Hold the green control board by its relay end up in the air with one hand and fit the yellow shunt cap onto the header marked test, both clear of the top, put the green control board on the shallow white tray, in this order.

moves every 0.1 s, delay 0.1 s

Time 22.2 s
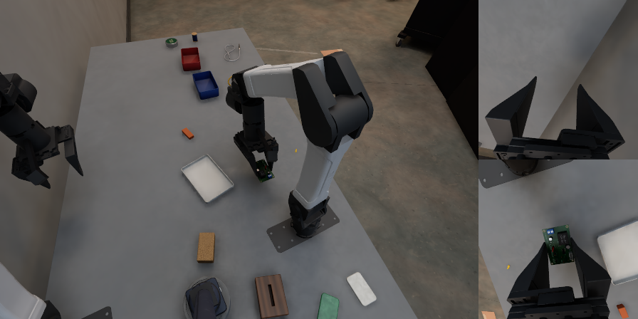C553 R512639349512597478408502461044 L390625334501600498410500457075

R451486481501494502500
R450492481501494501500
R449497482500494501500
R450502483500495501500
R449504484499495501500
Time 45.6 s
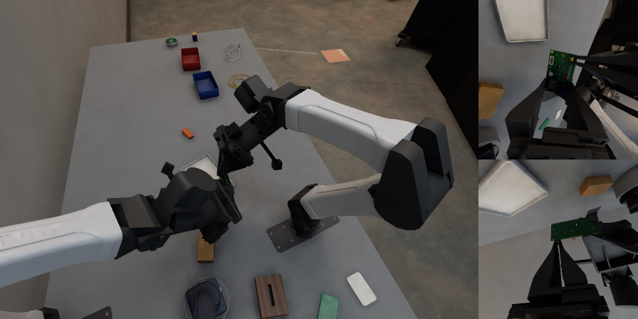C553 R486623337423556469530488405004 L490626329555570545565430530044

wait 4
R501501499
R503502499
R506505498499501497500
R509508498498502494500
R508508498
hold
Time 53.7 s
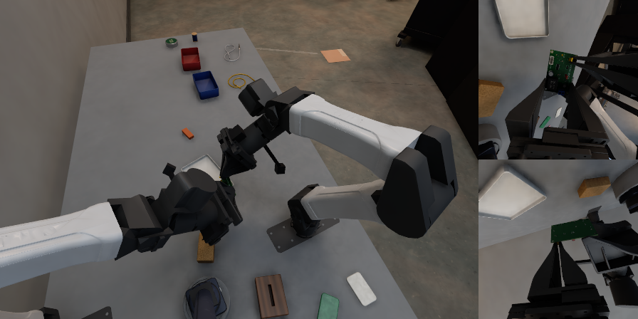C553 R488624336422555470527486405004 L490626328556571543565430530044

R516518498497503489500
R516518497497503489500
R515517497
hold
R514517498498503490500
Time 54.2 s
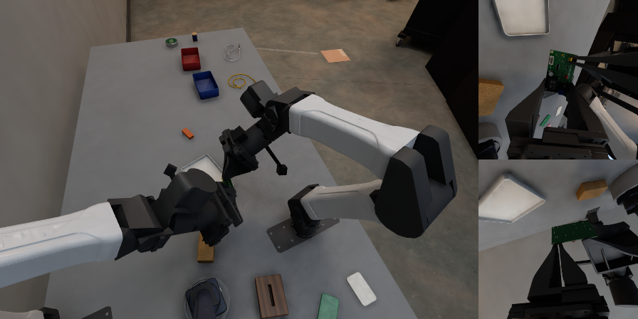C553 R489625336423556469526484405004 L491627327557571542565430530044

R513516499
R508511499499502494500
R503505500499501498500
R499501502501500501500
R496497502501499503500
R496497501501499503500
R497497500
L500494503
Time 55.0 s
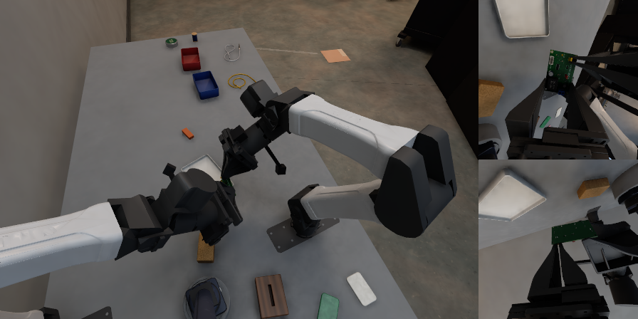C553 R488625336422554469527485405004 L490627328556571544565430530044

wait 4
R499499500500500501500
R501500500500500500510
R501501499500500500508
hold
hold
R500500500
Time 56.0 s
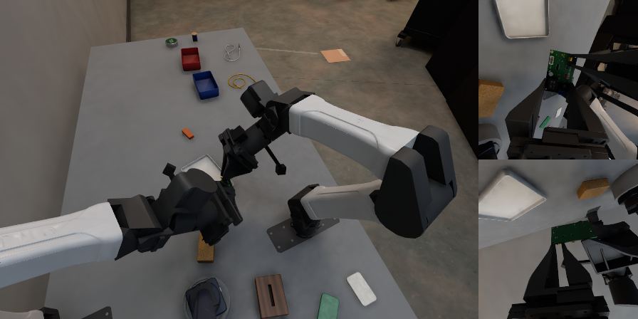C553 R489625336422554469528485405012 L490627328556571544565430530044

R501498500
R502495502
R505489504
R507482506500500500500
R510475509
R511472509
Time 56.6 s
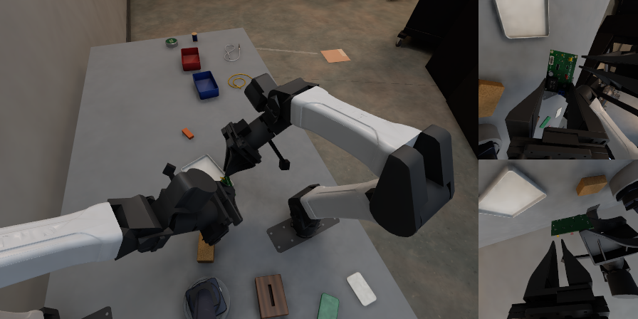C553 R492618338422555469527485405012 L490627328556571544565430530044

R507480506
R503491502
hold
hold
R501499505500504499500 L497496507501498502500
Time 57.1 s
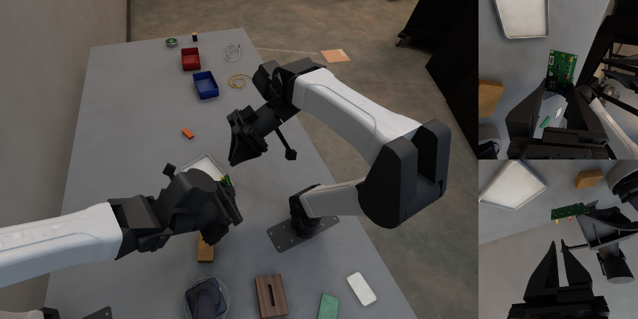C553 R494614340422555469527485405012 L490627328556571544565430530044

R504499511499508497500 L494498512500497506500
R507500517499512494500 L493501516498496511500
R510501520499515492500 L491503519496495514500
R511502522499517491500 L489505521495494516500
R511503522499517491500 L488506521495494517500
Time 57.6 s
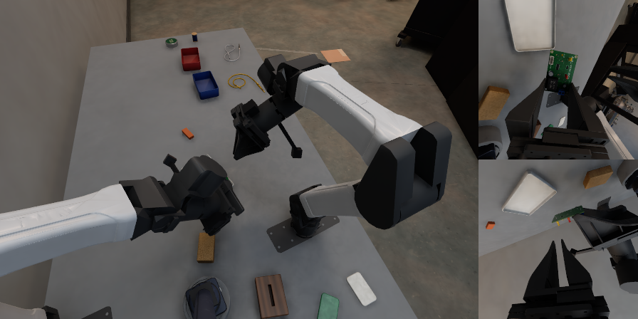C553 R498615347424563484505480402012 L486628335538582543574445539044

R512502522499517491500 L487506520494494517500
R513502523499517491500 L487506520494494517500
R513502523499517491500 L487506521494494517500
R512502523499517491500 L488506521494495517500
R512502523499517491500 L487506521494495517500
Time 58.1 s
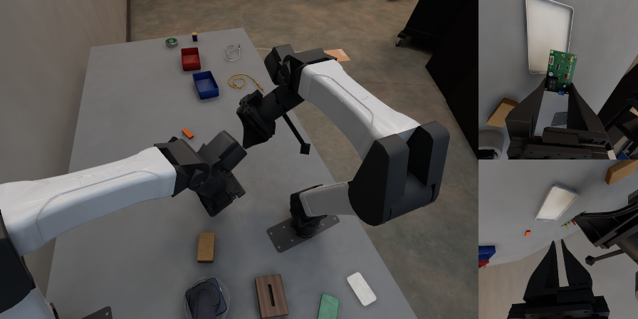C553 R504616358433574503473479406012 L480631344508593535582474551044

R512503523499517491500 L487507520495495517500
R512503523499517491500 L487510520495494517500
R512502523499517491500 L488513518494494516500
R513502523499517491500 L491516513496496511500
R513502522499517491500 L494517507498498506500
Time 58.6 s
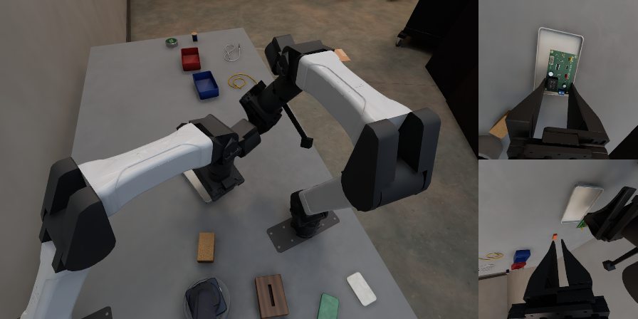C553 R510618368448584518445483418012 L475637353481595526581500559044

R513502523499518491500 L497513503
R513502523499518492500 L499508502
R513502523499518491500 L499505502
R513502522498517491500
R514503523499517491500
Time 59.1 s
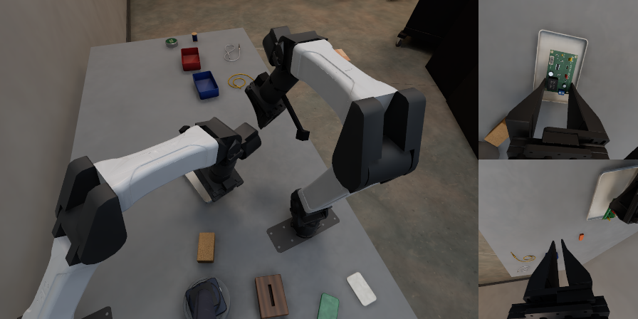C553 R516619379469591528421492439012 L475640354480595526581501559044

R513503521499516492500
R510502516499513493500
R507501512499509495500
R505500507499506497500
hold
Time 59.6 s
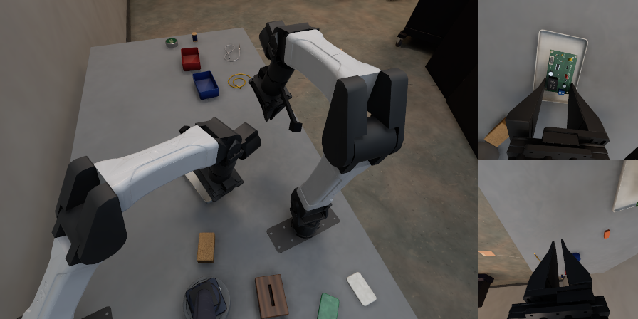C553 R521620386484594531411499455012 L475640354480595526581501559044

R501499502
hold
hold
R502500501
L498505501
R502500501500501499500 L497512501500499500500
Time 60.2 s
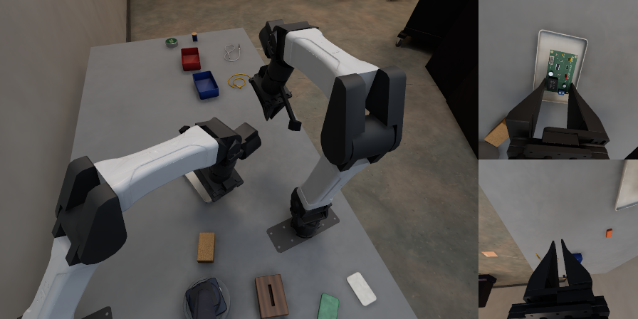C553 R521620386484594531410499456012 L475640354480595526581501559044

L497520501501498499500
L498522500501498498500
L499518501
L499513501
L500509501
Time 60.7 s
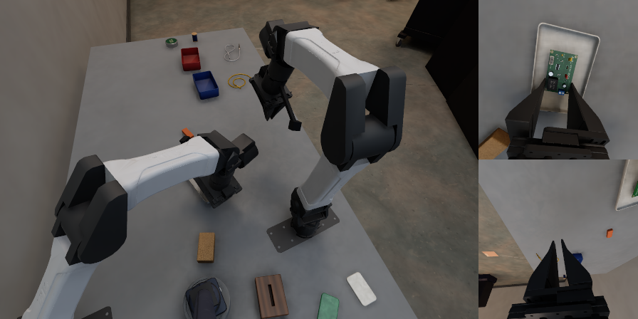C553 R521620386484594531410500456012 L474650353481595526580500560044

L499507501
L498505502
L499506501
L499507500
hold
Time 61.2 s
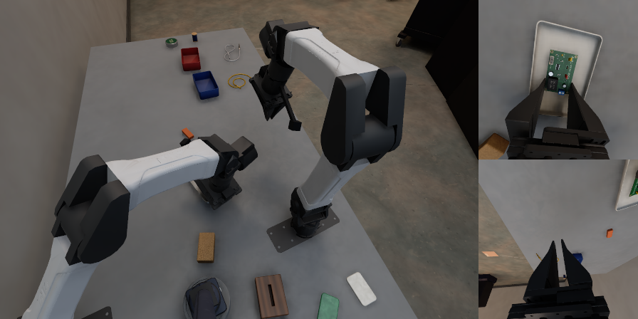C553 R521620386484594531410500456012 L474651354480594526580500560044

hold
L499506500
L499504500499500499514
hold
hold
hold
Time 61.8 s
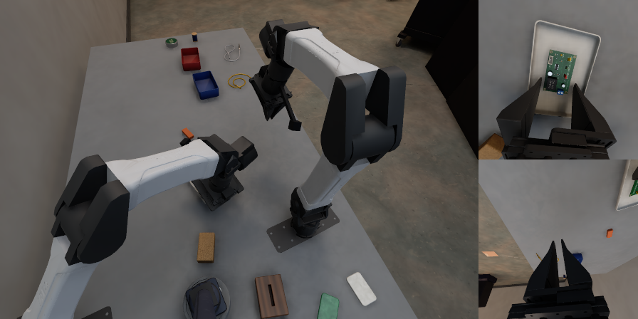C553 R521620386484594531410500456012 L474651354481594527580499560058

hold
L499504499
L499503499
L499501500
L500497500
L500489499
L500480500
L500468501
L501460500
L501465500
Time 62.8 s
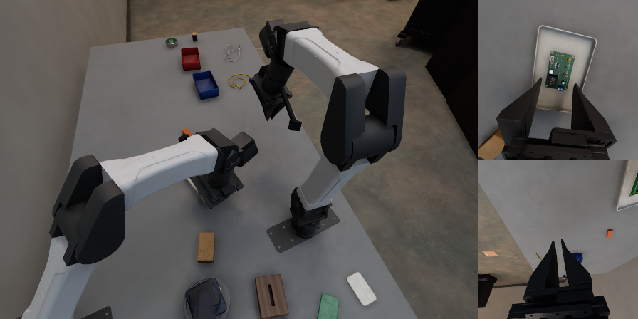C553 R521620386484594531410500456012 L473643354480595526580501560058

L500476500
L500487500
hold
L501495500
hold
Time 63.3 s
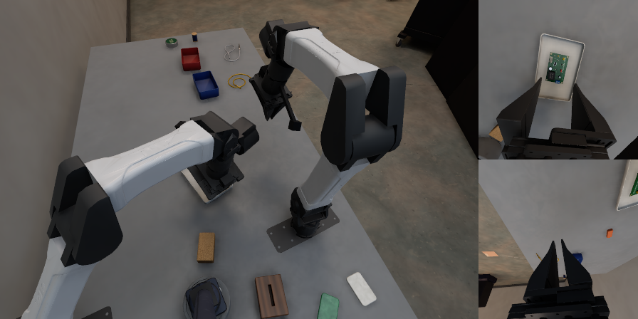C553 R521620386484594531410500456012 L473636354480595526580500560058

hold
hold
hold
hold
hold
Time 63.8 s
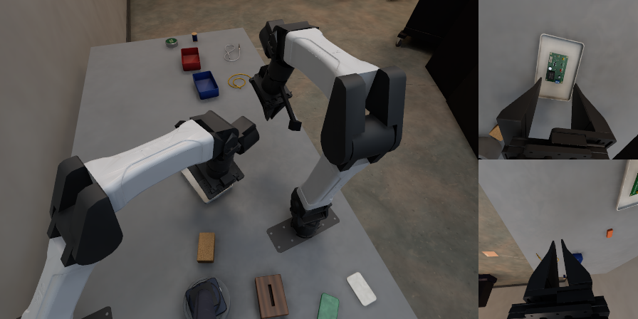C553 R521620386484594531410500456012 L473635354480594526580500560058

hold
hold
hold
hold
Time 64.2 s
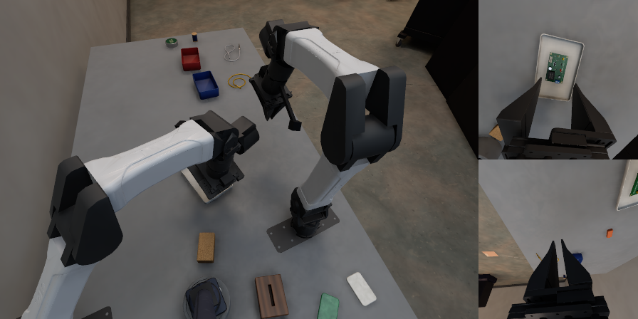C553 R521620386484594531410500456012 L473635354480594526580500560058

hold
hold
hold
hold
hold
hold
hold
hold
hold
hold
hold
hold
hold
hold
hold
hold
hold
hold
hold
hold
hold
hold
hold
hold
hold
hold
hold
hold
hold
hold
hold
hold
hold
hold
hold
hold
hold
hold
hold
hold
hold
hold
hold
hold
hold
hold
hold
L500498499
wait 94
done
